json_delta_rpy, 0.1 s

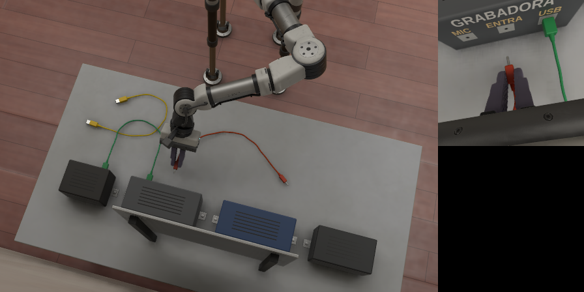R 823 -153 57, 57 -8 -82, -10 -99 3, 11. Base. Camera 1203 46 1509, -30 -5 -95, -15 99 -1

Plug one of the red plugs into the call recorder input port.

{"arm": {"position": {"x": 6.6, "y": -1.8, "z": -0.6}, "grip": 0.00}}
